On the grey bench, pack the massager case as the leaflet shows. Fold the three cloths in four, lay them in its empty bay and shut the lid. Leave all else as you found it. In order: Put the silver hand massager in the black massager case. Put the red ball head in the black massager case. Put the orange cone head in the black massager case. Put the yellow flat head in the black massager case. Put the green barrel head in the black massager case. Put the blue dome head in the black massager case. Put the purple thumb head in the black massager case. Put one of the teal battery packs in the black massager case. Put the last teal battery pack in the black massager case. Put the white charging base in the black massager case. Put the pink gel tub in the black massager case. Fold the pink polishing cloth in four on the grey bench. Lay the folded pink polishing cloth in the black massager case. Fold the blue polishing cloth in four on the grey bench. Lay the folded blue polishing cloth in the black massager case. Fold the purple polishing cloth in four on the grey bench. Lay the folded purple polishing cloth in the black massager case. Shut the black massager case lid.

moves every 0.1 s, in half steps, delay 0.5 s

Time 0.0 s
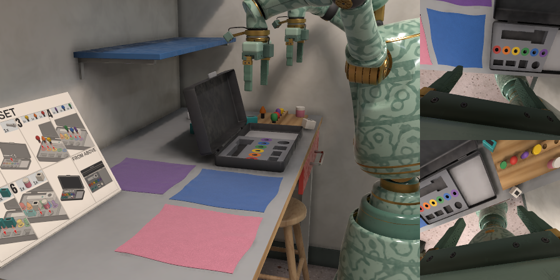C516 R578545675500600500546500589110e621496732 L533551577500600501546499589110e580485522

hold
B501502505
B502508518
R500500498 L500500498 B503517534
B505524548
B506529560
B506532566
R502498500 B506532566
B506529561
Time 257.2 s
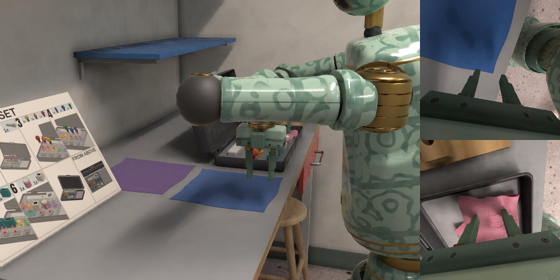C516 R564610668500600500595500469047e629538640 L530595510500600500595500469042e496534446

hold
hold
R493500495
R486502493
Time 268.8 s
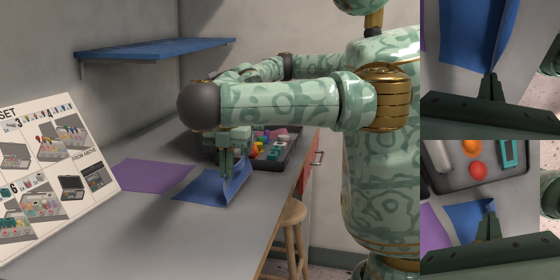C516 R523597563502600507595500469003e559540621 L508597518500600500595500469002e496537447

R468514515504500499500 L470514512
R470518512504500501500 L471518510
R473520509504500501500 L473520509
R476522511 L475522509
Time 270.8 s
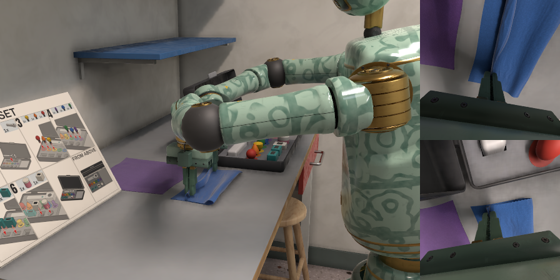C516 R501612572505599515595500469015e551545611 L486612527500600500595500469015e498549455

R479496506 L481496506
R479492506 L479494506
R481484508 L479486506
R483480505 L483478505500500500503
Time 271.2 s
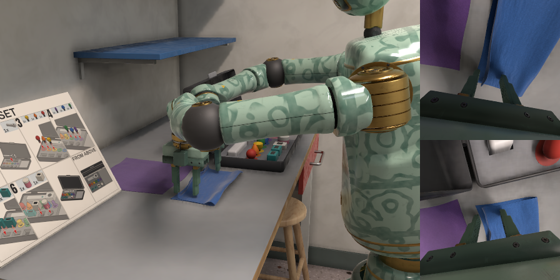C516 R497611573505599514595499469044e550544609 L483611528500600500595500469044e498549457

R490486502 L493484504
R498494500
L500498500
hold
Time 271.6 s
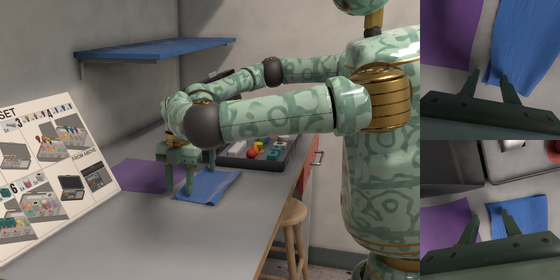C516 R493610574505599515595500469047e548543607 L478610529500600500595500469044e498549460

R502498500
hold
hold
R504478487496486501500 L497474486500500500497
R507460476494472501503e504484507 L491454473
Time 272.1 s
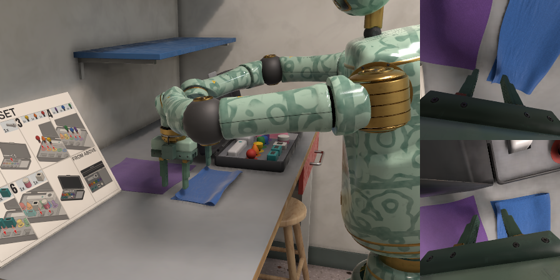C516 R491608575505599515595500469047e547542607 L476608530500600500595500469047e498548461

R511462475496466501500 L489456465
R513480481496466501500 L488470462
R514492487496466499500 L485480456
R516496491496466499500 L484484450
R516496491496466501500 L481486447
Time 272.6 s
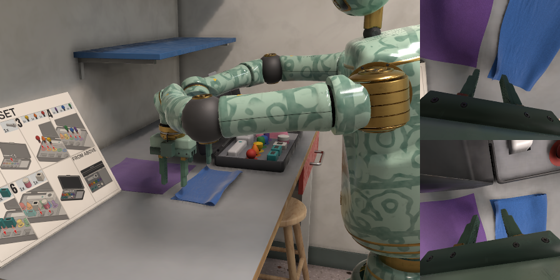C516 R491604572503599514598500479047e548540608 L475603527500600500595500469044e497545458

R516498491496466501500 L481488445
R516498491496466501500 L480490443
R515498491496466501500 L480492441498500500497
R515498491496466499500 L480492439
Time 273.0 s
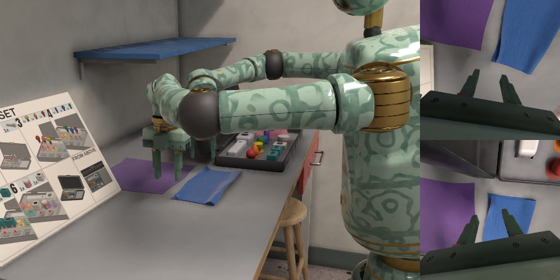C516 R494601569499599511600500505050e549538610 L472598518500600501595500469044e496542449

R517498493498466498500 L480494441500500500500
R515498493498466500500 L480496441
R513500493496466501500 L482496442
R513500493496466499500 L483496444
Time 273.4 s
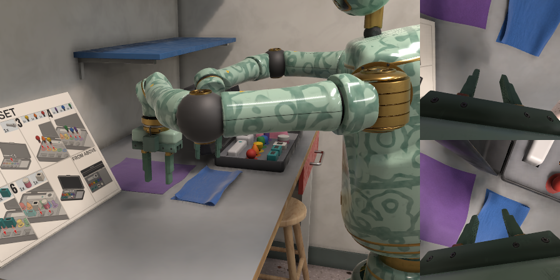C516 R498601567496600508595502531050e552537613 L467596505500600500595500469041e497541439

R511500496496466499500 L481498445
R510502498498466498500 L480498443
R511506502498466498500 L481498445
R511508504498468498500 L481498447
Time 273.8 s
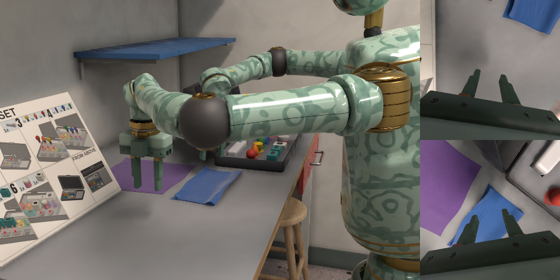C516 R501601566494600504584503555050e554536615 L462595492500600500595500469041e499541429

R514512507497466496500 L481498445
R514516509497466496500e513512512 L480498443
R512518510496466499500 L482498442
R511518512498466498500 L483498444
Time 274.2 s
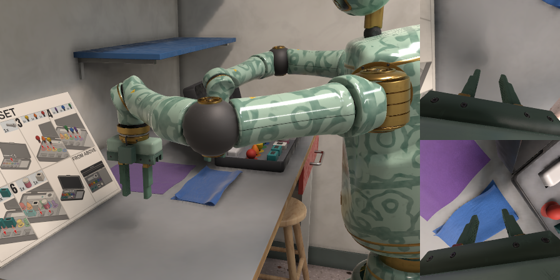C516 R503601565495600500567503575050e555536617 L458595480500600500595500469041e501541421

R511518514498468498500 L481498447
R506510509498482498500 L489498467
hold
hold
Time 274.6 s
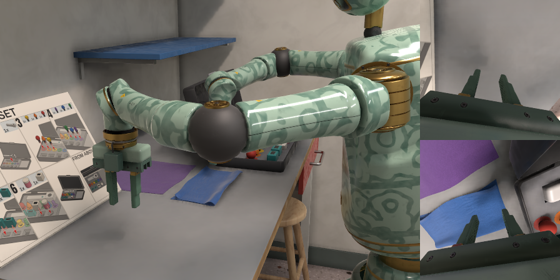C516 R505605567497600496545505589050e558538619 L453595468500600500595501469041e504542415

hold
hold
hold
R502508502502498500500
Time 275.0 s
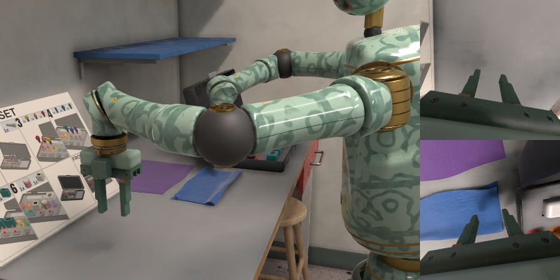C516 R506607569498600495531505595050e559539621 L451594461499600500595501469041e505542412

R502520502
R502526502502500500500
R502524500
R502520500
R500514500500500500495
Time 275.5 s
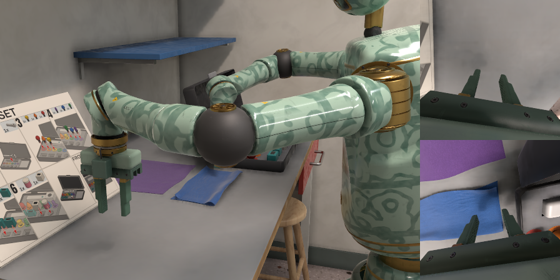C516 R507608569499600495531505595050e559539621 L451594461499600500595501469041e505542412

R500506498
R499504496498500500495
R499504494 L500500500500500498500
R499504494498500500494
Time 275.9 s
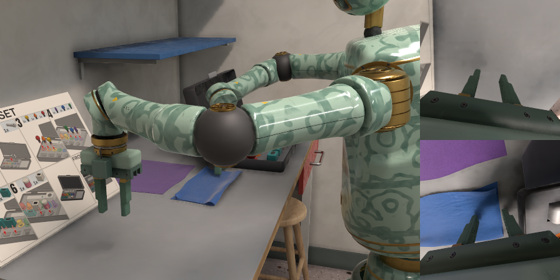C516 R507614569499600496531504595050e559542620 L451594461499600500595501469041e505542412

R498504492
R498504492498500502494
R498504492
R499504494498500500496
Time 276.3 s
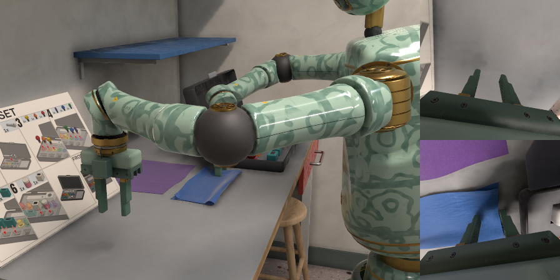C516 R507614569499600496531504595041e558542620 L451594461500600500595500469041e505542413

R498504492
R498504492496500501495
R498504492
R501504494498500500496
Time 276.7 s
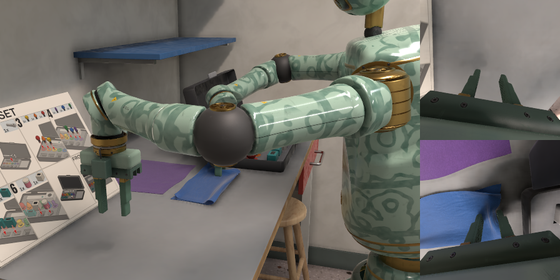C516 R506614568498600495531505595031e558542619 L451594461500600500595500469041e505542413

R500504492496500501500
R500504492496500501494
R500504492496500501500
R498504492496500503493
